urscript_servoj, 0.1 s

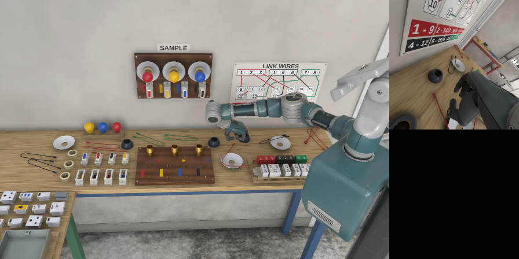R joints 78 13 -98 52 69 -114 156, 599 -155 912, -4 -10 -99, -44 -89 11, 7, tips 17 31 106, 18 63 108, 6 44 74, -10 40 66, -22 39 59. Torso joints 753. Base. Camera -174 769 1916, 59 -51 -63, -63 -77 3
servoj([1.3621, 0.2210, -1.7033, 0.9114, 1.2044, -1.9965, 2.7195])
rq_move(236)
set_thumb([0.017, 0.031, 0.106])
set_index([0.018, 0.063, 0.108])
set_middle([0.006, 0.044, 0.074])
set_ring([-0.010, 0.040, 0.066])
set_little([-0.022, 0.039, 0.059])
set_torso([0.753])
set_base([0.000, 0.000, 0.0000])

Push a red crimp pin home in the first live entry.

servoj([1.3393, 0.1799, -1.7147, 0.8117, 1.2227, -1.9727, 2.7639])
set_index([0.019, 0.064, 0.108])
set_little([-0.021, 0.039, 0.059])
set_base([0.000, 0.000, -0.0002])
